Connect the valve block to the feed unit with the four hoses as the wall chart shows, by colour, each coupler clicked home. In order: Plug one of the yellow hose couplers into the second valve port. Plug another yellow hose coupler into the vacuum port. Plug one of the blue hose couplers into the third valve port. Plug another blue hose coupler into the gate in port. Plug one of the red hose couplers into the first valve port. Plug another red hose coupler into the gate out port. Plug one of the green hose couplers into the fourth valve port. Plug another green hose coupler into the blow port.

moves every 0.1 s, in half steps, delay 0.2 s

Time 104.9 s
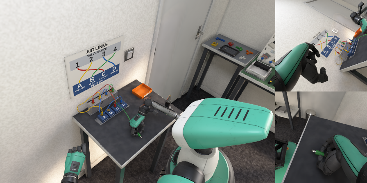C543 R528772437521593470417500444001t518534606i518556608m507543568r490540560l479540555e615748447 L455727375478556580473575440022t517479607i517427607m506456574r490459566l479461560e523751287

R484414513527498524500
R475404519541498533500m500501498l500501498
R469412525548498540500e494484520
R461428529551496542500m500501498r499501499e494488515
R454444532551496542500e498492511
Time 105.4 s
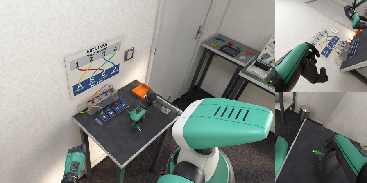C543 R524755441504600491418498443001t518534606i518556608m507544564r490541557l479541552e614745451 L455727375478556580473575440022t517479607i517427607m506456574r490459566l479461560e523751287

R446464533553496543500t501510495i502489494m500501499r499501499l500501500
R440480534552498545500t502512493i503487492r500501499
R436494534552498545500t502515491i503485490
R435504535552496545500t502517490i504483489
R431514540553496543500t502518489i504481487
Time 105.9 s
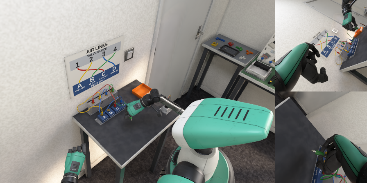C543 R511744451471590531421495439002t518534606i518556608m507545563r490542556l478542551e614743453 L455727375478556580473575440022t517479607i517427607m506456574r490459566l479461560e523751287

R427522547552496545500t503520487i505479485
R419532558550498544500
R415542568546498539500
R420540567531498526500
R436532558514498512500e456498511
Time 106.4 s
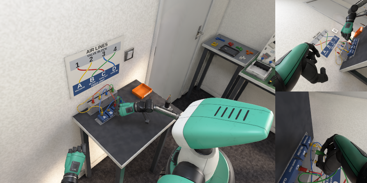C543 R489746466441547565424495435001t518534606i519556608m507545563r490543556l478542551e616747448 L455727375478556580473575440022t517479607i517427607m506456574r490459566l479461560e523751287

R460518538e466496511
Re485498504
Rt502519488i505480485
R503502499t502515492i504483489m500500499r500501499l500500499
Rt501510494i503487492m500500498
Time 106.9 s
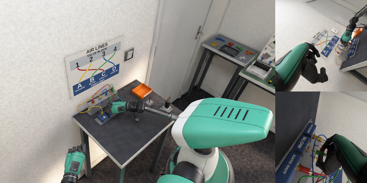C543 R478751476437535569425496434001t518535606i519556608m507545563r490543556l478542551e608747450 L455727375478556580473575440022t517479607i517427607m506456574r490459566l479461560e523751287

Rt500508496i502489494m500500499
R496504502501500498500
R492510504503500495500m500500501
R491510506505500493500
R492508504
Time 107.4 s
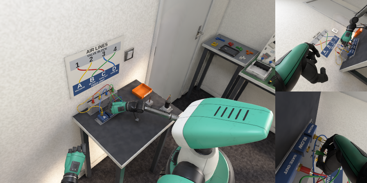C543 R478751476437535569425497433002t518534606i518556608m507545561r490543555l478542550e608747450 L455727375478556580473575440022t517479607i517427607m506456574r490459566l479461560e523751287

R495504504
hold
R500504500
R500508500
R500510500
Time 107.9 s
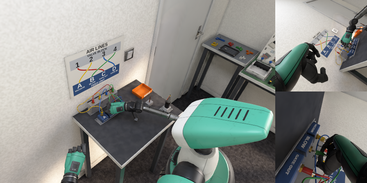C543 R476753477438536570425500434002t517534606i519556608m507545562r490543555l478542550e606746450 L455727375478556580473575440022t517479607i517427607m506456574r490459566l479461560e523751287

Rt502510495i503488493r500500501
Rt503512493i503486491l500500501
Rt503514492i503484490
Rt503516490i504483488
R500504500495500497500t504519488i505480485l501500500
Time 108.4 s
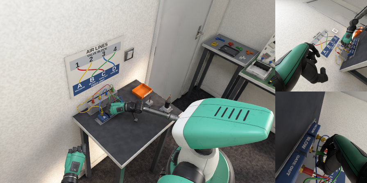C543 R476754477438535570425500433002t517534606i519556608m507545562r490543556l478542551e606747450 L455727375478556580473575440022t517479607i517427607m506456574r490459566l479461560e523751287

R500498500491500492500t504520487
R501496498491500492500
R501496498495500494500t503519489i504481486
R501502498t502514492i503484490r500500499l500500499
R501508498t501510495i502488493m500500499r499501498
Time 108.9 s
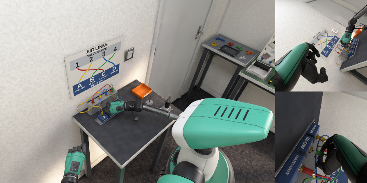C543 R476754477439541568425500434001t518534606i519556608m507545562r490543556l478542551e605746451 L455727375478556580473575440022t517479607i517427607m506456574r490459566l479461560e523751287

R500512500t502508496i502489494
Rt502510494i501487491r499500500
Rt503513493i498485489m500500501r500499501l500500501
Rt504515491i500483488
Rt506517490i504482488
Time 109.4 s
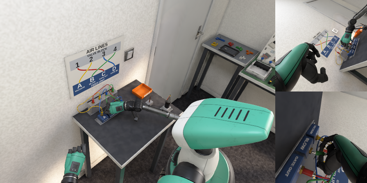C543 R476754477439542568425500434002t516534606i520556608m507545561r489544555l478542550e604745452 L455727375478556580473575440022t517479607i517427607m506456574r490459566l479461560e523751287

Rt506519488i504480486l501500500
Rt506520487i505480485
hold
R500504500504500505500
R501496503512500511500
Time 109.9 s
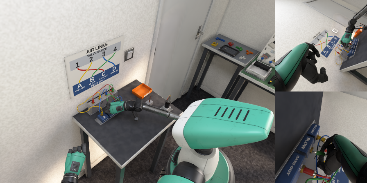C543 R476754477439542568425500434001t516534606i519556607m507545562r490543556l478542551e605745452 L455727375478556580473575440022t517479607i517427607m506456574r490459566l479461560e523751287

R501494503514500512500
R499494502509500508500
R500496500t503516491i504483488
Rt502511494i503486492m500500499r500501499l500500499
Rt501507496i502490494
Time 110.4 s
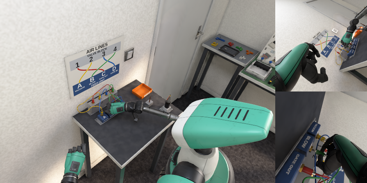C543 R476753477437533570425500433001t519535606i519556607m507545562r490543556l478542551e606746450 L455727375478556580473575440022t517479607i517427607m506456574r490459566l479461560e523751287

hold
Rl501500501
R500498500502500501500
R499496497503500502500
R499496497
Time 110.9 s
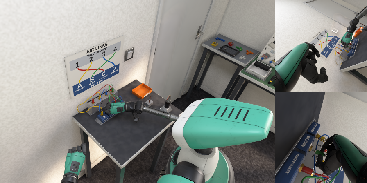C543 R476753477437532571425500433002t519534606i519557608m507545561r490544555l478542550e607747450 L455727375478556580473575440022t517479607i517427607m506456574r490459566l479461560e523751287

hold
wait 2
R500498500502500494500
R498498499505500489500
R498498499504500491500
R500504500
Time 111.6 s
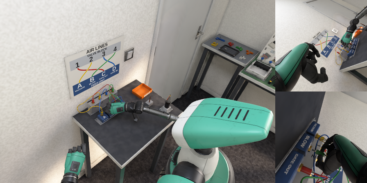C543 R476752477437532571425501433002t519534606i519557608m507545561r490544555l478542551e606747450 L455727375478556580473575440022t517479607i517427607m506456574r490459566l479461560e523751287

R502506501
R502508501
R500508500
R500508500
hold
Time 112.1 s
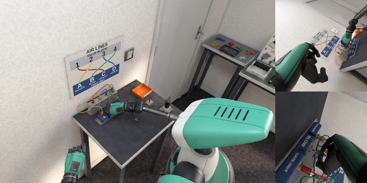C543 R476753477438533572425505434002t519534606i519557608m507545561r490544555l478542551e605746450 L455727375478556580473575440022t517479607i517427607m506456574r490459566l479461560e523751287

hold
hold
R500508500
R500514500t500510495i503487492m500500501r500499500
R503518499t500512494i503485490
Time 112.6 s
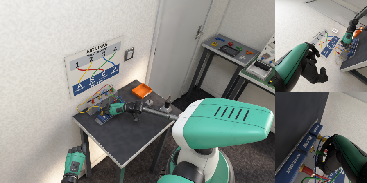C543 R476754477438533572425505434002t519534606i519557608m507545561r490544555l478542551e605746450 L455727375478556580473575440022t517479607i517427607m506456574r490459566l479461560e523751287

R503524502t502515493i504483489
R502526504t502517491i504481487
R502528504t503519489i505480485
R505530503i505479484
R505534503t504519489
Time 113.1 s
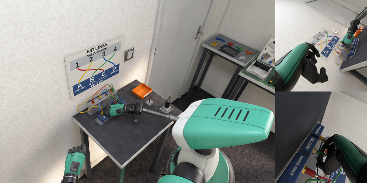C543 R476756477438532572426505433002t517535606i519557608m507545562r490543556l478542551e606747450 L455727375478556580473575440022t517479607i517427607m506456574r490459566l479461560e523751287

Rt504520488i505479486
R504532505t504521487i505478485
hold
hold
R504530508
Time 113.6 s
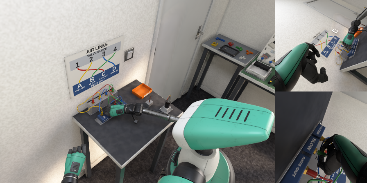C543 R476757477438531572426504433001t514535605i518557608m507545562r490543556l478542551e606747449 L456727375478556580473575440022t517479607i517427607m506456574r490459566l479461560e523751287

hold
R505530511
R505532511
hold
hold
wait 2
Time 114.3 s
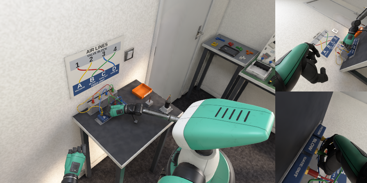C543 R476758477438532571426504433001t514536605i518558608m507545562r490543556l478542551e606747450 L455727374478556580473575440022t517479607i517427607m506456574r490459566l479461560e523751287

R503514507
R502504504
R501498503
R501494503
R501492503
hold
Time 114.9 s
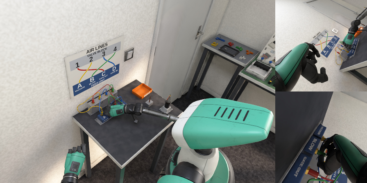C543 R476758477438533571425505433001t516536605i518557608m507545562r490543556l478542551e606747450 L455727375478556580473575440022t517479607i517427607m506456574r490459566l479461560e523751287

hold
R502496501i505477484
R502498501t503514494i503486490m500499503r500499502l500499501
Rt501498500i500504497m500499506r500498506l501498505
R507496497t499486501i498517499m500498509r500499506l500499505
R521488480t499484502i497519500m500499508r500499507l501498507
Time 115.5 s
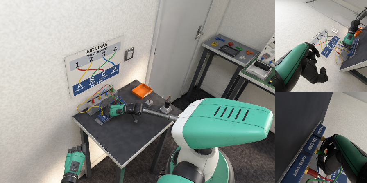C543 R476757477438533572425505434001t517535606i519557609m507545563r490543556l478542551e606747450 L455727375478556580473575440022t517479607i517427607m506456574r490459566l479461560e523751287

R539478457t499486502m499500506r500499505e534516475
R558466436495500494500t500494500i499505500e545516470
R570454426488500489500i500500499
R572438430478500483500t500500499i500499500
R568426440473502476500
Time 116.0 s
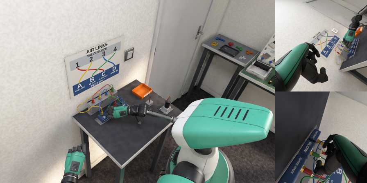C543 R483754470439535571426506433027t516518608i516577608m506544574r490540565l479539559e612749446 L455727375478556580473575440022t517479607i517427607m506456574r490459566l479461560e523751287

R555406455472502474500
R540396469474500475500e445476542
R531406480479500481500
R524430483485500487500
R515462489
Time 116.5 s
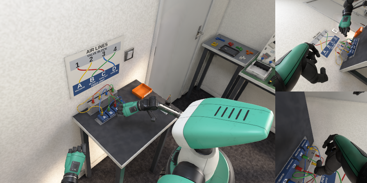C543 R499734455447559562426505433026t516518607i516576608m506544574r490540566l479539559e612745452 L455727375478556580473575440022t517479607i517427607m506456574r490459566l479461560e523751287

hold
hold
R500498500
hold
hold
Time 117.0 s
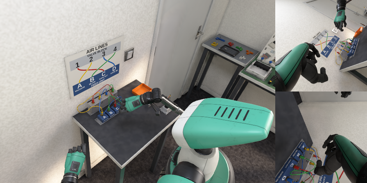C543 R503725453451565557427504432026t516518607i516576608m506544574r490540566l479539559e607742455 L455727375478556580473575440022t517479607i517427607m506456574r490459566l479461560e523751287

R500500500
hold
hold
hold
hold
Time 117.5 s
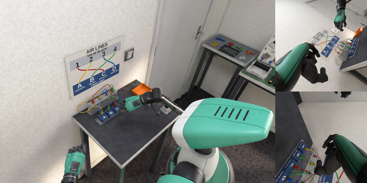C543 R503725453451566557427504432026t516518607i516576608m506544574r490540566l479539559e606742455 L455727375478556580473575440022t517479607i517427607m506456574r490459566l479461560e523751287

hold
hold
hold
hold
hold
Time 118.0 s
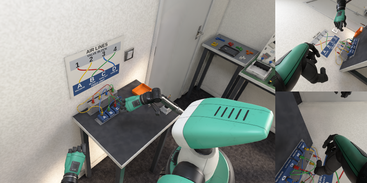C543 R502725453451566557427504432026t516518607i516576608m506544574r490540566l479539559e606742455 L455727375478556580473575440022t517479607i517427607m506456574r490459566l479461560e523751287

done
